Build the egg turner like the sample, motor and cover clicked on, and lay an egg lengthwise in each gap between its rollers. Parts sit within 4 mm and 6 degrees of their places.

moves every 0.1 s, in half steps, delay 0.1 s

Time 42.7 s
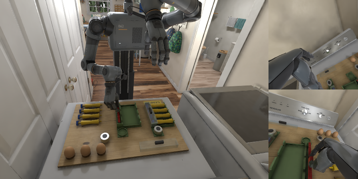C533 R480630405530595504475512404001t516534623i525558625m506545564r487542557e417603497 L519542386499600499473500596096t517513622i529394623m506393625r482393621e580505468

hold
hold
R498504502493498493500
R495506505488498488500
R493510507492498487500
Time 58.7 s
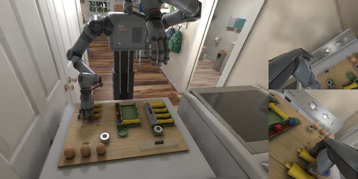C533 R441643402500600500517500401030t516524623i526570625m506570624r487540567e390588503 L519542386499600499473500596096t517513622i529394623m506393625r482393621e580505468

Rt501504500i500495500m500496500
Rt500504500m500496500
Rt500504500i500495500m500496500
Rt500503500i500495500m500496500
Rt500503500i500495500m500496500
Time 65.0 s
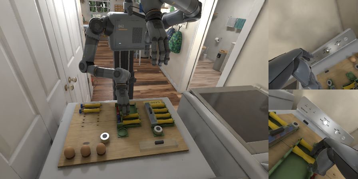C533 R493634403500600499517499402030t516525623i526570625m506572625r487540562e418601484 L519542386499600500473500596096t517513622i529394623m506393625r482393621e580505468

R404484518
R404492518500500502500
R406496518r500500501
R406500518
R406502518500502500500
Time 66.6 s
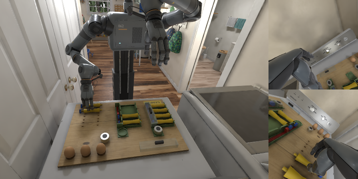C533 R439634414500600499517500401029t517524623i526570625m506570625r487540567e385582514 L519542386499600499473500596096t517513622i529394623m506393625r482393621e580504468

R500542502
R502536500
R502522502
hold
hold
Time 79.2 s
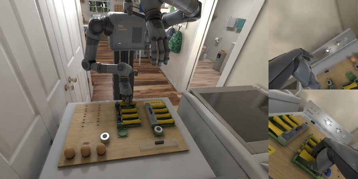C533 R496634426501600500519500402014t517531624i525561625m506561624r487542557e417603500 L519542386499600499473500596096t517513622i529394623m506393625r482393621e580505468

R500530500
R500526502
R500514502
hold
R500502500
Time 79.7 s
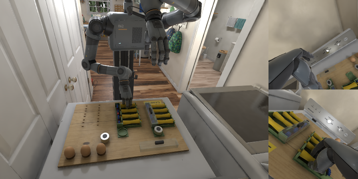C533 R496640425501600500519499402014t517531624i525561625m506561624r487542557e417603501 L519542386499600499473500596096t517513622i529394623m506393625r482393621e580504468

hold
Rt501512497i499493498m500495498r500501500
Rt500504499i500498499m500498499r500501500
Rt500499500i500501500m500501500r500499500
Ri500501500m500501500r500499500
Rt500498500i500501500m500501500
Rt500497500i500502500m500502500
Rt500494500i501506500m500505500r500500502
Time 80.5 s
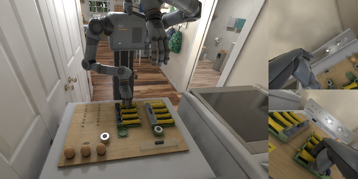C533 R496640425502600500519499402017t516530624i525563625m506563625r487542557e417603501 L519542386499600499473500596096t517513622i529394623m506393625r482393621e580505468

Rt500493500r500499505
Ri500503500r500499505
Rt500499500m500504500r500499506
R499498496500498500500t500502500r500499505
R495480483500492500500m500504500r500500504
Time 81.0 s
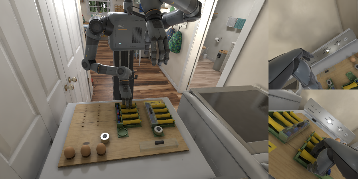C533 R496640426501600500519499402027t516523623i525569625m506566624r487541562e417603501 L519542386499600499473500596096t517513622i529394623m506393625r482393621e580505468

R486462466500484500500t500499500i500502500m500507501
R476460441500476500500t500492500i501508500m500512501r500500501
R467466422500472500500t500487500i501513499m500513500r500500501
R461474413500472500500t500488500i501512500m500510500
R461480409500474500500t500492500
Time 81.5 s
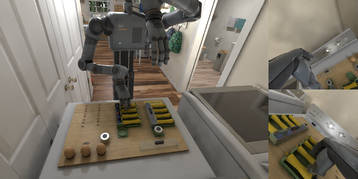C533 R492633414501600500535500406041t517519624i526575625m506578625r487540566e412601492 L519542386499600499473500596096t517513622i529394623m506393625r482393621e580505468

R460486407500476500500
R460490407498476500500
R459494410498478500500
R459496410500478500500
R459502410500476500500
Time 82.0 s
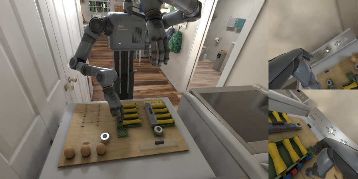C533 R481629389500600500556500417055t516511624i527582625m506583625r487540567e405592475 L519542386499600499473501596096t517513622i529394623m506393625r482393621e580505468

R459504410500474500500
R462512415500470500500
R468514426498470500500
R480514453498474500500
R490512477498478500500
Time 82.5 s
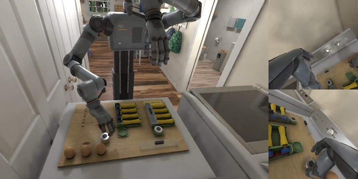C533 R471631366500600500575500434055t516511624i527583625m506583625r487540567e405582458 L519542386500600499473501596096t517513622i529394623m506393625r482393621e580504468

R497508492
hold
R500498502500500500500
hold
R500502500
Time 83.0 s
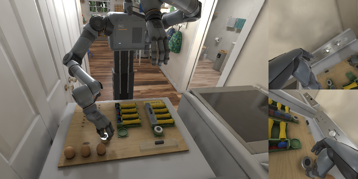C533 R469633363500600500581500442055t516511624i527583625m506583625r487540567e407580455 L519542386499600499473500596096t517513622i529394623m506393625r482393621e580505468

R501518504500498500500
R503532508502498500500
R503536508
R503532504
R500520500
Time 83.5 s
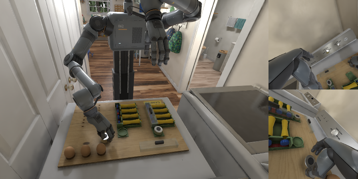C533 R470638364500600501582500443055t516511624i527583625m506583625r487540567e408581455 L519542386499600499473500596096t517513622i529394623m506393625r482393621e580505468

hold
hold
Rt500504500i500498500m500497500
Rt500506500i500496500m500495500
Rm500495500
Rt500505500i500495500m500495500
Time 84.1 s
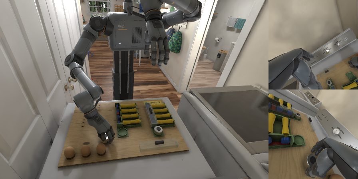C533 R470641364500600501582500443051t516513624i527581625m506580625r487540567e409582455 L519542386499600499473500596096t517513622i529394623m506393625r482393621e580505468

Rt500504500i499494500m500495500
Rt500499500i499494500m500495500
Ri499493500m500495500
Rt501509499i500495499m500496499
Rt503531493i499487497m500489496r500500497
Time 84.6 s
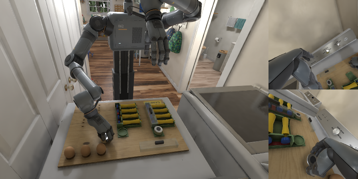C533 R470641364500600501582500443042t516515624i526573625m506574625r487540567e409582455 L519542386499600499473500596096t517513622i529394623m506393625r482393621e580505468

Rt505548482i498480493m500481492
Rt506550477i498475491m500477490r500500497
Rt507551477i498472491m500475490r500500497
Rt507550477m500474489r500500497
Ri498472491r500500497
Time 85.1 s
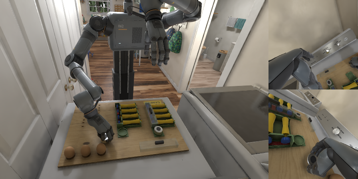C533 R470641364500600501582500443036t516520623i526573625m506573624r487540563e409582455 L519542386500600499473500596096t517513622i529394623m506393625r482393621e580505468

Rr500500497
R500496502500498500500
R507478505500492500500r500501497
R518460509500484500500
R535460517500476500500
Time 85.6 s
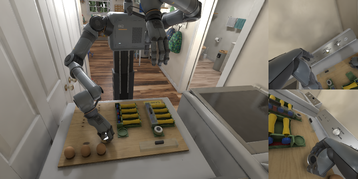C533 R470639364500600501583500445036t515520623i526572625m506573624r487541559e409581455 L519542386500600499473500596096t517513622i529394623m506393625r482393621e580505468

R549470524500470500500r500501499
R560486533500466500500
R566498534500464500500
R560506531500464500500
R551508526500466500500
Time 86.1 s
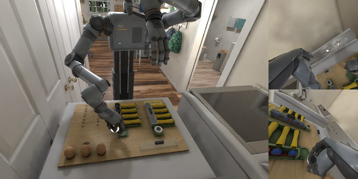C533 R484633371500600500595500470036t515520623i526572625m506573624r487542557e412579451 L519542386500600499473500596096t517513622i529394623m506393625r482393621e580505468

R534508519500472500500
R518504511502478500500
R505500503500488500500t509550476r500501499
hold
hold
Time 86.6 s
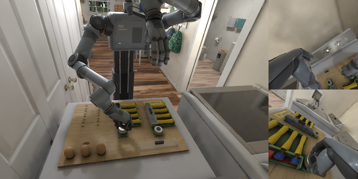C533 R492635375499600500600501493036t515520623i526572625m506573624r487542557e418578447 L519542386499600499473500596096t517513622i529394623m506393625r482393621e580504468

hold
R498502500
R498504500502502500500
R498510500
R500514502
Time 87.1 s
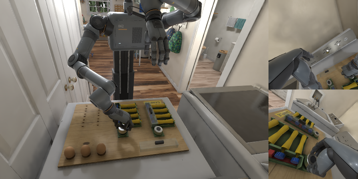C533 R491635375499600500600501493036t516520623i526573625m506573624r486543556e418579447 L519542386499600499473500596096t517513622i529394623m506393625r482393621e580505468

R500518502
R500516500
R500510500
hold
hold
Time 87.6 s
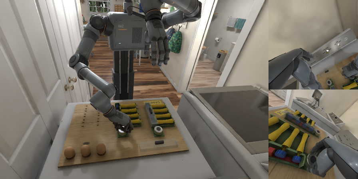C533 R491639375500600501600501492036t516520623i526573625m506573624r486543556e419580448 L519542386499600499473500596096t517513622i529394623m506393625r482393621e580505468

hold
R500508502
R500518502
R498526502
R498532502
R498538500t507550477
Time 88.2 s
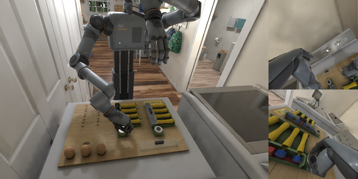C533 R491640375500600500600500492036t516520623i526573625m506573624r486543556e420580448 L518541387500600499473501596096t517513622i529394623m506393625r482393621e580504468

R498540500
hold
R498536502
R498522502
R498506502
R498496500
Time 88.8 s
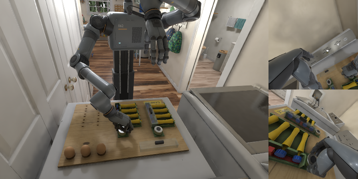C533 R491640375500600499600500492036t516520623i526572625m506573624r486543556e420580448 L518541388500600499474501596096t517513622i529394623m506393625r482393621e580505468

R500490502
R500488502
hold
hold
hold
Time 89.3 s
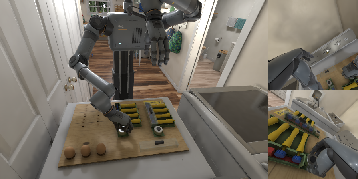C533 R491639375500600501600500492036t516520623i526572625m506573624r486543556e419580448 L519542386499600499473500596096t517513622i529394623m506393625r482393621e580505468

hold
hold
Lr500502500
Lr502520501
Lr504551488
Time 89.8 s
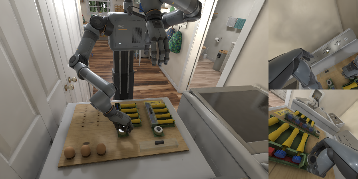C533 R491639375500600501600500492036t516520623i526572625m506573624r486543556e419580448 L519542386499600499473500596096t517513622i529394623m506393625r482395621e580504468

Lr505562459
Lr503545449
hold
hold
Lr500500494
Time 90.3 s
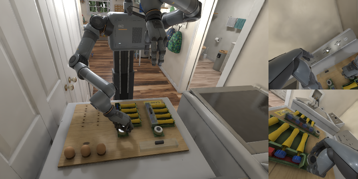C533 R491639375500600501600500492036t516520623i526572625m506573624r486543556e419580448 L519542386499600499473500596096t517513622i529394623m506393625r487461572e580505468

Lr500499496
R500502500
R500508500t504539486i498479494m500480493
Rt501514497i499493498m500493498
Rt500499500i500501500m500501500
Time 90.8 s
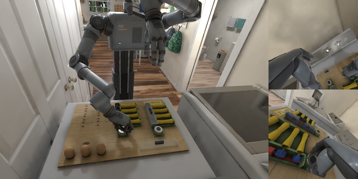C533 R491640375500600501600500492037t516519623i526573625m506573624r486543556e419580448 L519542386499600499473500596096t517513622i529394623m506393625r487460567e580505468

Rt500499500i500501500
Rt500499500i500502500m500501500
Rt500499500i500502500m500502500
Rt500495500i500505500m500505500r500499502
Rt501491500i501508500m500510500r500499505
Rt501495500i500505500m500507500r500499505
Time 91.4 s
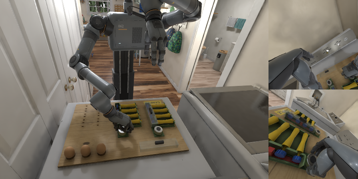C533 R491640375500600501600500492045t516515624i526576625m506577625r486543556e419580448 L519542386499600499473500596096t517513622i529394623m506393625r487460567e580505468

Rt501499500m500503500r500499505
R498496500t500502500m500498500r500499505 L500502500498502500500t500497501i500502501m500503500
R493476497496504503500r500499505 L502506498493508507500t500492502i499508501m500508500
R485454492491510508500r500499504 L506512497486512516500t500488502i499511501m500512500
R475448486486518512500t500501500 L512522496487504533500t500490501i499512500m500512500
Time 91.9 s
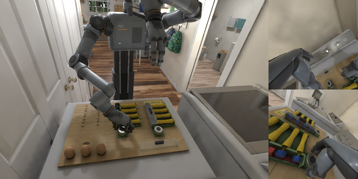C533 R491638375499600500600501491054t517512624i527582625m506582625r487541565e418579448 L518542386498600497476502597096t517510623i529397624m506396625r487460567e582505469

R466452479480524515500e459484507 L515530493494492548500t500489500i499511500m500512500
R455460473479526518500 L518536489504478558500t500490500i499512500m500512500
R446466466479526518500 L518538487512468563500t500490500i499512500m500512500
R437470460479528518500 L516540485519464564500t500489500i499512500m500512500
R430474457479528518500 L514542488521464563500t500490500i499512500m500512500
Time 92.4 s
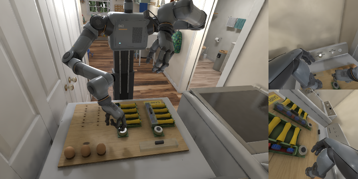C533 R480625368483597485594512469053t517512624i527582625m506581625r487540567e408576450 L521550383456589492465491593061t517493624i527417625m506416625r487460567e594518475

R428480455481526517500 L514540490520462562500t500491500i499512500m500512500
R428482455479526518500 L515540491522462561500t500491500i500505500m500505500
R428486455479526518500 L513542492524460561500t500490500i500504500m500505500
R427492453479526518500 L511542492524460559500t500490498i499507499m500506498r500500499
R428496455479526518500 L509542490526460557500t500499500i500502500m500502500
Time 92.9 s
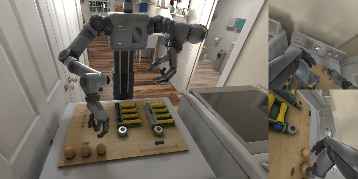C533 R459619356463589474581517443053t517512624i527582625m506581625r487540567e403574452 L523560380417553484453448571033t517479624i526430625m506429625r487460567e600534479

R434500458479526518500 L507542491526460557500t500497499i500502500m500501500
R441504463479526520500 L507544493528460558500t500501500i500498500m500499501
R450506468479526520500 L507542495528460558500t500499500
R461510474479526518500 L507540495529460556500
R470512479479526518500 L505540495530460556500i500499500r500500501
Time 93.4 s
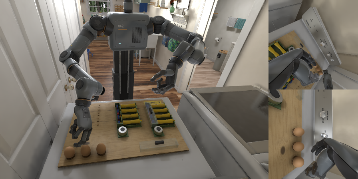C533 R443619345444577470563516424053t517512624i527582625m506581625r487540567e405575452 L525569377409516462468415541025t517474623i525433624m506432624r487460566e602548485

R482512487480522515500 L505538493529460556500
R493512493486516512500 L503538493532460558500
R500506498491510508500 L503538493532462558500
R500502500496504503500 L501538494531462556500
L501536494533460553500
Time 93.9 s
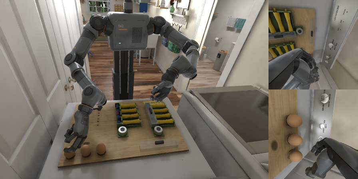C533 R437621341428563472544510411053t517512624i527582625m506581625r487540567e411579451 L528579374432486428515401506026t517474623i525432624m506432625r487460567e600560489

L499534494533460555500
L501534492533460555500
L500534490533460555500
L500532490529458554500
L502532489527454552500
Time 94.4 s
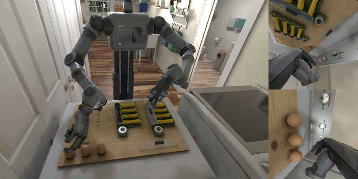C533 R436621341428563472544510410053t517512624i527582625m506581625r487540567e411579451 L529588370472487405563423492026t517474623i525432624m506432625r487460567e597566490

L500530490529454552500
L502528489531458554500e503430457
L506526487531460556500e492454463
L506530487531460556500
L506526487531460556500
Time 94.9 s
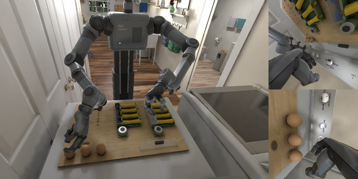C533 R436621341428563472544510410053t517512624i527582625m506581625r487540567e411579451 L531598367513512402593464508026t517474623i525432624m506432625r487460567e597555482

R500498502 L504528487531460556500
L506528485531458554500
L505528483531456554500
L505526483531456554500
L506528485531454552500
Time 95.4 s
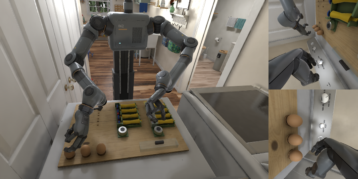C533 R436621342428563472544510410053t517512624i527582625m506581625r487540567e411579451 L534607363532551420591507541026t517474623i525432624m506432625r487460567e592553476

L507526483530452550500
L509528482530452550500
L509528482530450548500e470500479
L511530482530448546500e466500475
L511530482530446544500e462502476
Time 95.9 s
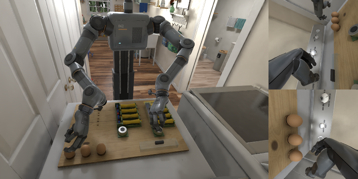C533 R436621342428563472544510410053t517512624i527582625m506581625r487540567e411579451 L536616360527585455555525580026t517474623i525432624m506432625r487460567e585554471

L511530482529444542500
L511530482531442538500
L512530484530444532500
L508524487524452522500
L507516491516464514500
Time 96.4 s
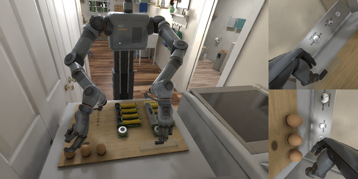C533 R436621342428563472544510410053t517512624i527582625m506581625r487540567e411579451 L538625356506599491500509600026t517474623i525432624m506432625r487460567e572556465

L503506495509482507500
L502502500
hold
hold
L498522500
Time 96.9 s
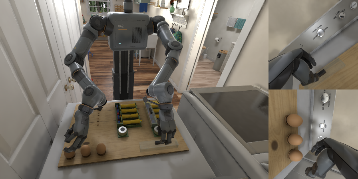C533 R436621342428563472544510410053t517512624i527582625m506581625r487540567e411579451 L538628355500600500483500599026t517474623i525432624m506432625r487460567e564557462

L496542499500502498500
L494548499
L498538500
L500522502
L500508502
